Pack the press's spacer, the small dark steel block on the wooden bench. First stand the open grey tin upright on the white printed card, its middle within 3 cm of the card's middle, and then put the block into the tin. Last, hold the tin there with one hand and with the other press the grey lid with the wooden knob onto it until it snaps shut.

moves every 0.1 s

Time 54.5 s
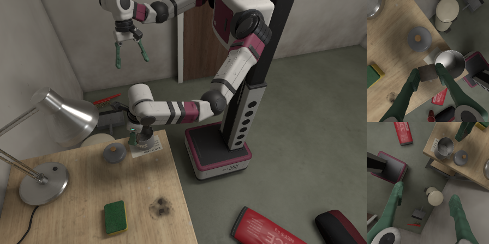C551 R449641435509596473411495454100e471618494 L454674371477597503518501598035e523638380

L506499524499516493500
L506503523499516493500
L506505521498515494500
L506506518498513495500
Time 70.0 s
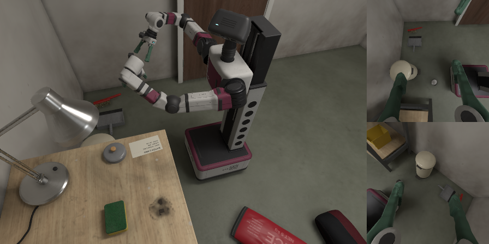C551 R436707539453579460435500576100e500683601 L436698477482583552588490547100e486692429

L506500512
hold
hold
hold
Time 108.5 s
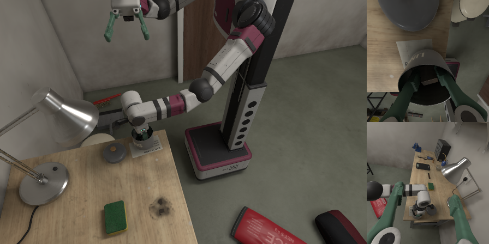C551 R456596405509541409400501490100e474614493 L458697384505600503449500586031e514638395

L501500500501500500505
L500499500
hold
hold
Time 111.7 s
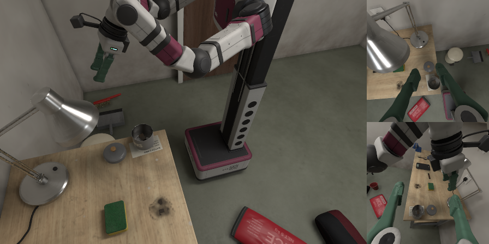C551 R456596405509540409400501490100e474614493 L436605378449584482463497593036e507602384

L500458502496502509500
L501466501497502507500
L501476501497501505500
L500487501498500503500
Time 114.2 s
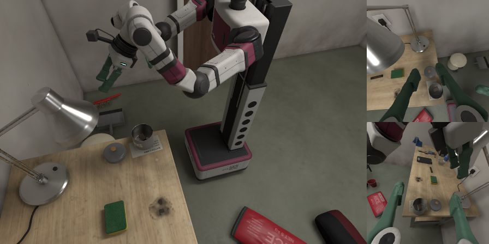C551 R456624405509541409400501490100e474640493 L437619379441578479465499594036e507621383

R500518500e500518500 L500518500e500519500
R500518500e499518500 L500518500e500518500
R500519501e500520500 L500519500e500520500
R500519501e500520500 L500519500e500520500
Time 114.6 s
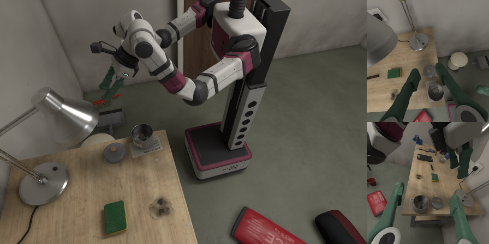C551 R456632405509540409400501490100e474649493 L437628379441578479465499594036e507630383

R500519500e500519500 L500519501e500520500
R500519500e500518500 L500518501e500519500
R501519500e500519500 L500519500e501519499
R501517500e500517500 L501517500e500518500
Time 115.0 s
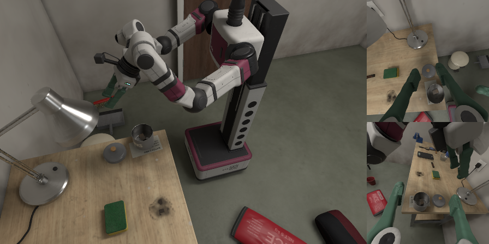C551 R456641405509540409400501490100e474657493 L437636379441578479465499594036e507638383

R500518500e500519500 L501518500e500519500
R500519500e500519500 L500519500e500520500
R500519500e500519500 L500519500e500519500
R500520500e500520500 L500520500e500520500
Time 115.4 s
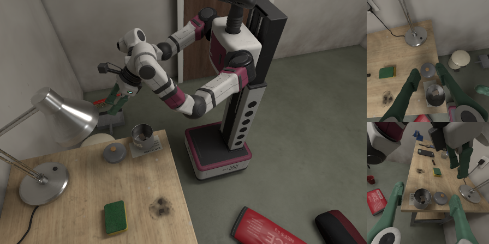C551 R456649405509540409400501490100e474666493 L437645379441578479465499594036e507647383

R500521501e500521500 L500521500e500522500
R500521501e500521500 L500521500e500522500
R500521500e500521500 L500521501e500521500
R500520500e500520500 L500520501e500521500
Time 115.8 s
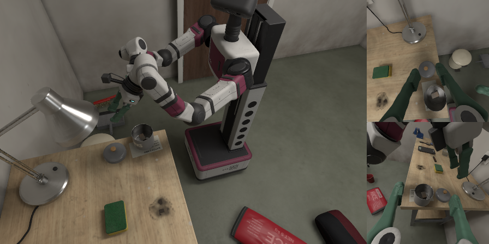C551 R456659405509540409400501490100e474676493 L437654379441578479465499594036e507656383

R501520500e500520500 L500520500e500520500
R501519500e500519500 L500519500e500519500
R500518500e500518500 L501518500e500519500
R500520500e500520500 L501520500e501520499
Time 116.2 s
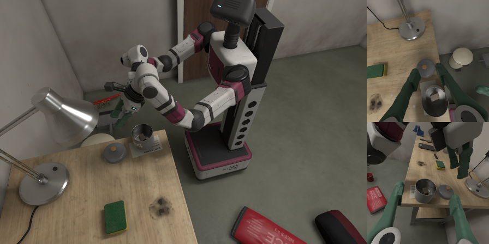C551 R456668405509541409400501490100e474684493 L437663379441578479465499594036e507665383

R500519501e500519500 L500518500e500519500
R500518500e500519500 L500518500e500519500
R500519500e500519500 L500519501e500520500
R500519500e500519500 L500519501e500519500
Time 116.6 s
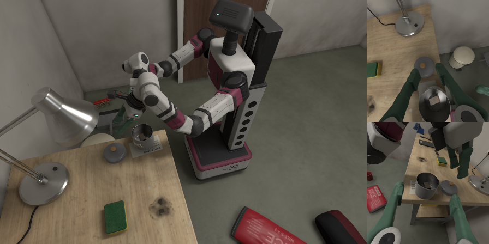C551 R456676405509541409400501490100e474693493 L437672379441578479465499594036e507674383

R500517500e500517500 L500517500e500518500
R500514500e499515500 L500515500e500516500
R500511501e498513500 L500511500e499513501
R501508501e499509500 L500508500e499509501
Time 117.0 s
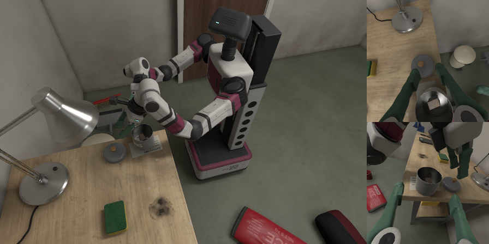C551 R456682405509541409400501490100e474700493 L437678379441578479465498594036e507681384

R501504500
hold
L501501500
hold
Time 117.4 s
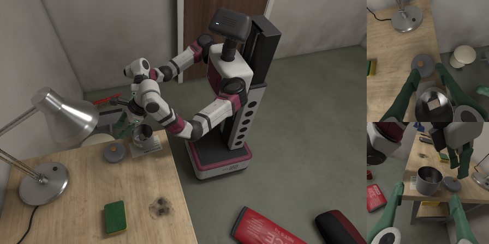C551 R456683405509541409400501490100e474701493 L437678379441578479465499594036e507682383

hold
hold
L496508491499503502500
L492516483498506503500
L492517481498506503500
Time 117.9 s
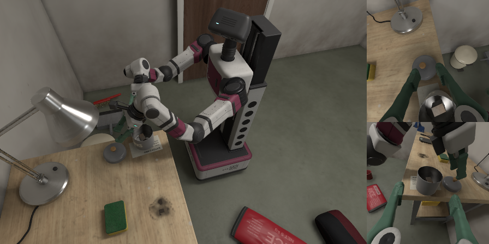C551 R456683405509540409400501490100e474701493 L435682375438576480469499595036e509684382

R499501500 L494513484499505503500
L497507491
hold
hold
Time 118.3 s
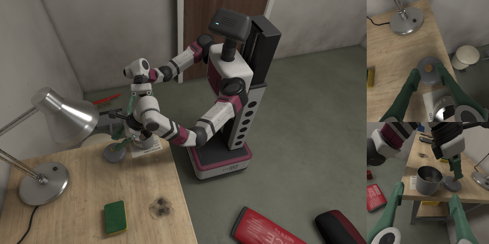C551 R456683405509541409400501490100e474701493 L433685370436574483473499596036e511687380

hold
hold
hold
L494510499499500500506
L488519497
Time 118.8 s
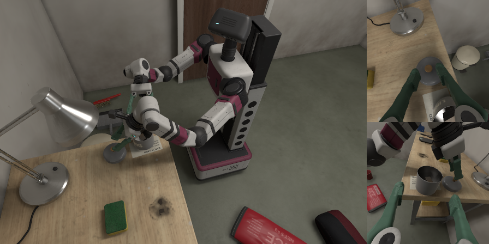C551 R456683405509541409400501490100e474701493 L432687370435574482473500596036e511688380

L488520496
L491516497
L495508499
hold
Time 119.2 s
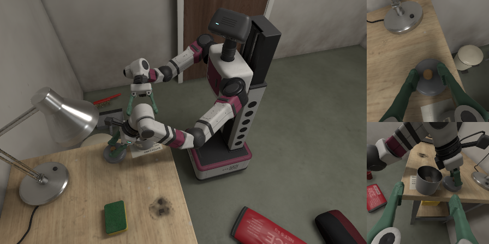C551 R456683405509541409400501490100e474701493 L428694369436574482473500596042e510691381

hold
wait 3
L500500500500500500460
L500500500500500500460
L500500500500500500460
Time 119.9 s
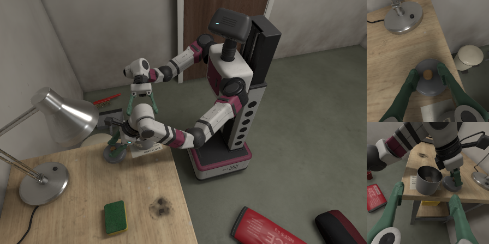C551 R456683405509541409400501490100e474701493 L428694369436574482473500596042e510691381

hold
L500500501500500500463
L500501500
hold
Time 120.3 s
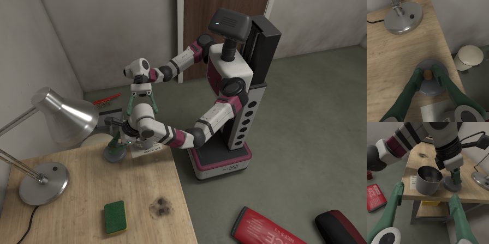C551 R456683405509541409400501490100e474701493 L428694369435574482473500596020e510691381

hold
hold
hold
hold
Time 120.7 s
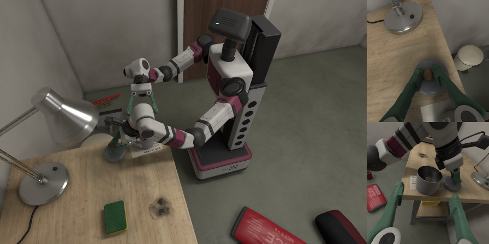C551 R456683406509540409400501490100e474701493 L428694369435574482473501596019e510691381

hold
R499505494500498500500 L504484499500501500500
R498509489500496500500 L509467497500503500500
R498509489500495500500 L518458494500506500500
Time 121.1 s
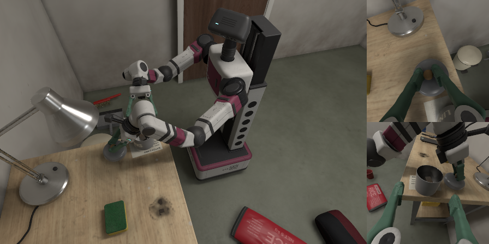C551 R455685403512541409401501487100e474700492 L430687368435574483475501597018e510686381

R498507491500496501500 L528458494500509500500
R500504495500498501500 L535462496500512500500
L540468500500514500500
R500500500 L542479508501517500500
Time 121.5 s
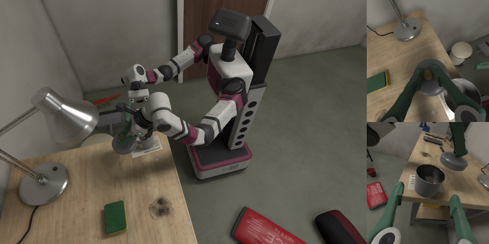C551 R455687400515541410401500483100e474698491 L445670366433574494492501600018e518676375

L541491517501518500500
L536503525500517499500
L530511529500515499500
L522513526501512499500
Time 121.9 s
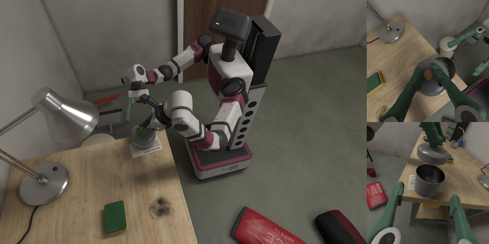C551 R455687400515541410401500483100e474698491 L461670376433574510517501599018e530679368

L515512521501509499500
L508508512501505499500
L502503504
hold
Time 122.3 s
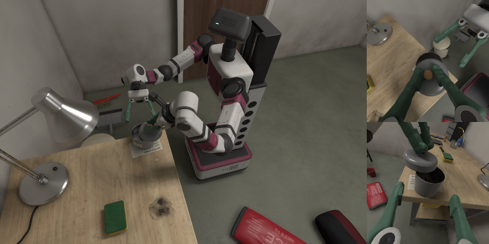C551 R455687400515541410401500483100e474698491 L465673382435574517525500597018e534681367

hold
R502506490
R504513480
R504516476
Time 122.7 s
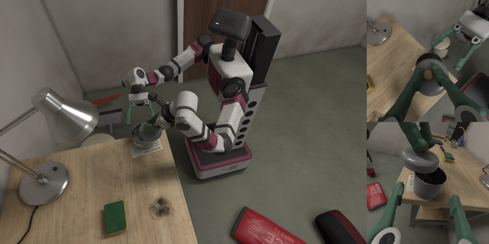C551 R456690396515541410401500483100e476697489 L465673382435574517525500597018e534681367

R504516477
R503513481
R502510486
R501505492
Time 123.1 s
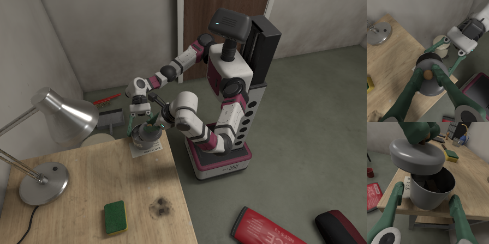C551 R457696387516541410401500483100e479693484 L465673382435574517525500597018e534681367

hold
hold
hold
R500500500500500500476
hold
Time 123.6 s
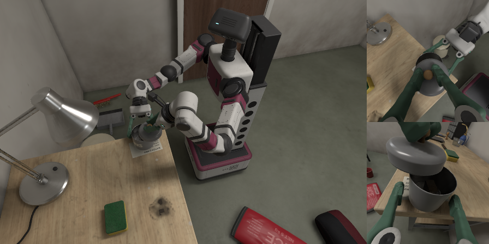C551 R457697387515541410401500483100e479693484 L465673382435574517525500597018e534681367

hold
hold
hold
hold
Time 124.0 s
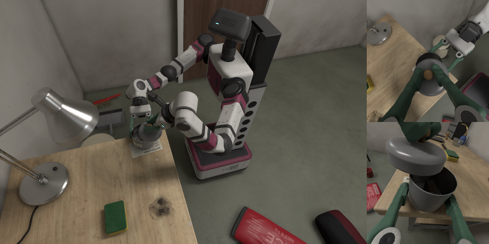C551 R457697387515541410401500483081e479693484 L465673382435574517525500597018e534681367

hold
hold
R500499501500500500494
hold
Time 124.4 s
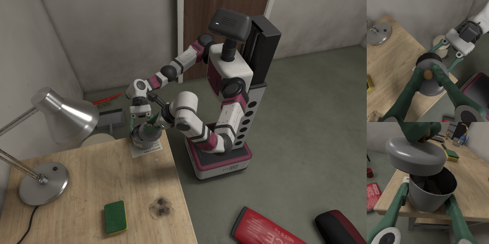C551 R457697387515541410401500483081e479693484 L465673382435574517525500597018e534681367

hold
hold
hold
L490501504
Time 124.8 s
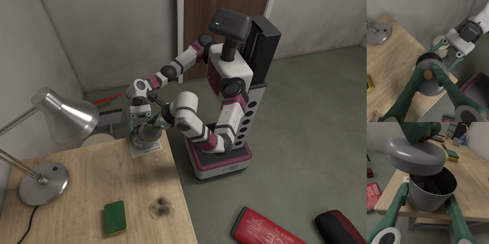C551 R457697387515541410401500483081e479693484 L464673382435574517524500597018e534681367

L480502507
L478502507
L484502506
R501499500 L493503503
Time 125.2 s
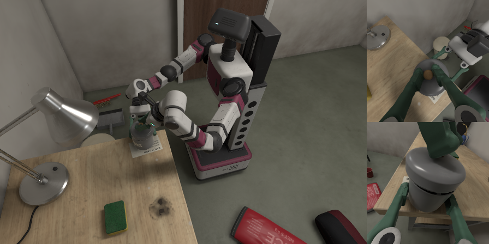C551 R457697387515541410401500483081e479693484 L456675385435574517525500597018e525682370

L499503501
L500506500
L500507500
L501504500
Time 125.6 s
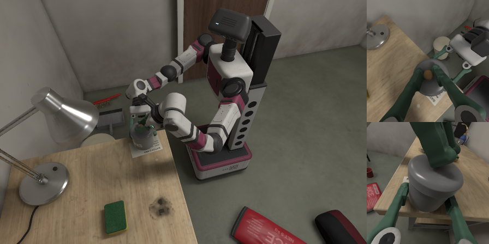C551 R457697387515541410401500483081e479693484 L456677384435574517525500597018e526684370

L501501501
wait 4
L501499501
hold
hold
L501504501
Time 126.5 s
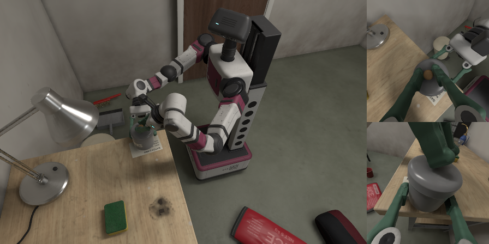C551 R457697387515541410401500483081e479693484 L456678384435574517525500597018e526685370

L501508501
L501508501
L501506501
L500506501
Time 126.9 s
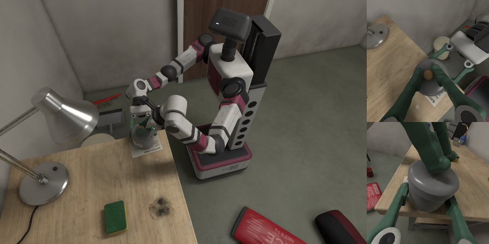C551 R457697387515541410401500483081e479693484 L456680385434574516524500597018e527686369

L500507501
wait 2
L500505501
L500504501
L500503501
hold
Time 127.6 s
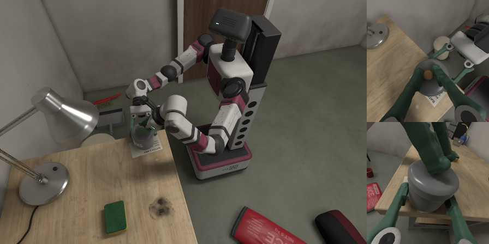C551 R457697387515541410401500483081e479693484 L456680385434574516525500597018e527686369

hold
R499499500500500500519 L500503501500500499513
hold
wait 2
R500501500
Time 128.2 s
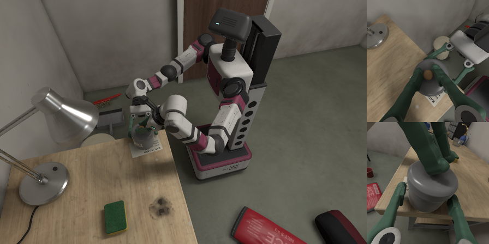C551 R457696387515541410401500483096e479692484 L456680385434574516525501597021e527686369

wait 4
L499503499
hold
hold
hold
R499501499
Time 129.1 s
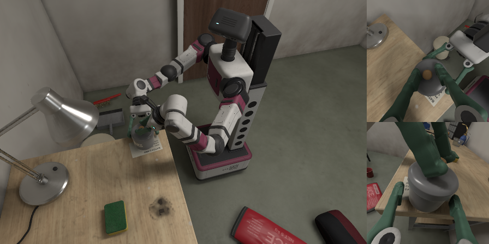C551 R457696387515541410401500483100e479692484 L456680385435574516525500597031e527686369

R499501498
R499501498
hold
hold
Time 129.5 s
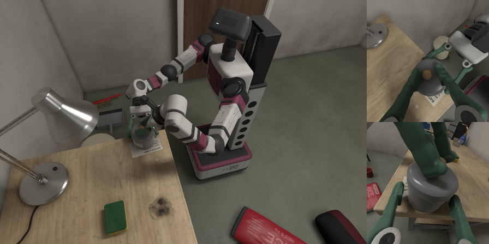C551 R457697386515541410401500483100e479692484 L456680385435574516525500597031e527686369

R497498517 L508493497501500499524
R494496535 L518484494
R492494547 L523480494
R494494553501501500500 L525481494
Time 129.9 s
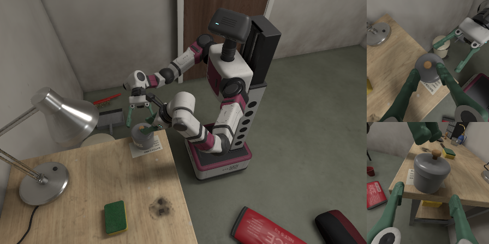C551 R454695402514541410401500484100e476703491 L464673382435574517525499597042e532682367

R495497554503502500500 L522485494
R495498554505503500500 L516489494500500501500
R496499555505504500500 L508494497
R497499554505504500500
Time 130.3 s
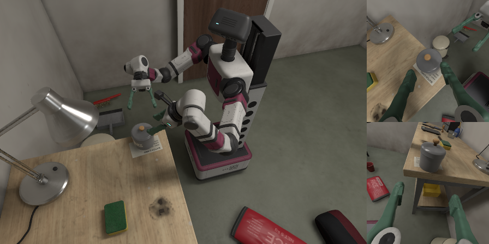C551 R452694426508546412400500491100e472713504 L470669380434574517525500597055e538678365

R496499551505504500500 L500500501
R497499546505504500500
R498499537505503500500
R499499527504502500500
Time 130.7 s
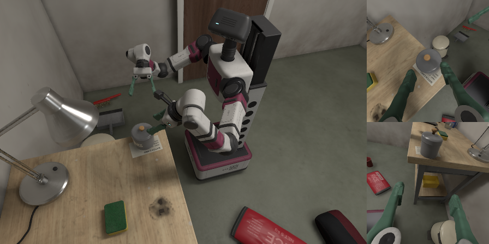C551 R451693445503552415400500497100e467714518 L470669381435574517525500597055e538678365

R499499515
hold
hold
hold
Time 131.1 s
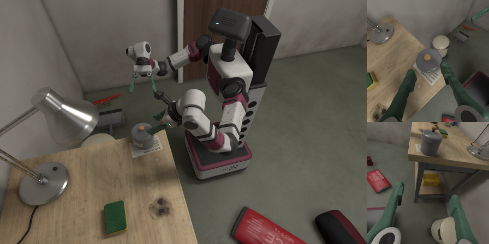C551 R450693447502553415400500497100e466714521 L470669381435574517525500597055e538678365

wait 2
R501500501
L500500500
R500500501
hold
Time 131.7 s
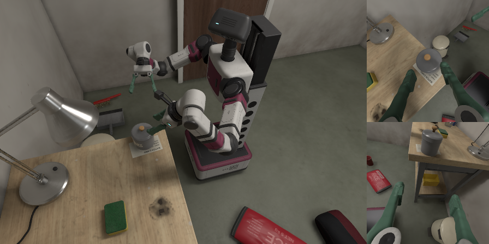C551 R451693447503553415400500497100e466714521 L470669381435574517525500597055e538678365

hold
hold
R500498500 L500498500
R500494500e499494500 L500494500e498495501
R500489500e500490500 L500490500e499490500
